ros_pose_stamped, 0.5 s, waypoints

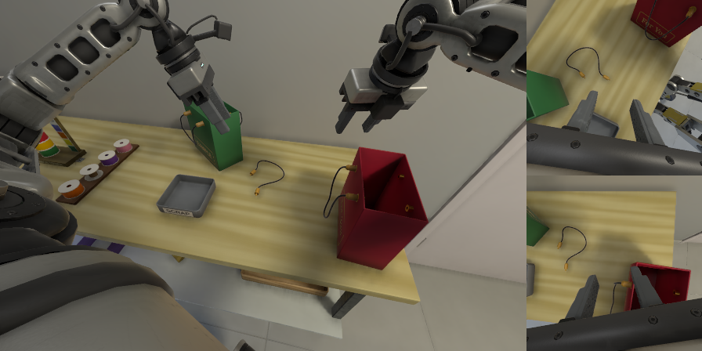R 524 95 258, 32 25 -91, 61 -79 0, 47. L 393 332 260, 26 -33 -91, -79 -62 0, 48. Base. Head 33 44. Camera 109 45 474, 61 40 -69, 55 -84 0
right_pose: {position: {x: 0.5244, y: 0.0948, z: 0.2576}, orientation: {x: -0.925, y: -0.317, z: -0.198, w: 0.068}}
right_gripper: {position: 0.0474}
left_pose: {position: {x: 0.3931, y: 0.3317, z: 0.2595}, orientation: {x: 0.878, y: -0.428, z: 0.193, w: 0.093}}
left_gripper: {position: 0.0482}
base: {forward: 0.0000, left: 0.0000, turn_left: 0.000}
head: {pan: 0.579, tilt: 0.760}

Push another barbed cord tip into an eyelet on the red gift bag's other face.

right_pose: {position: {x: 0.4800, y: 0.0477, z: 0.2346}, orientation: {x: -0.967, y: -0.142, z: -0.208, w: 0.030}}
right_gripper: {position: 0.0446}
left_pose: {position: {x: 0.4146, y: 0.3217, z: 0.1950}, orientation: {x: 0.719, y: -0.667, z: 0.145, w: 0.133}}
left_gripper: {position: 0.0454}
base: {forward: 0.0000, left: -0.0001, turn_left: 0.000}
head: {pan: 0.578, tilt: 0.758}
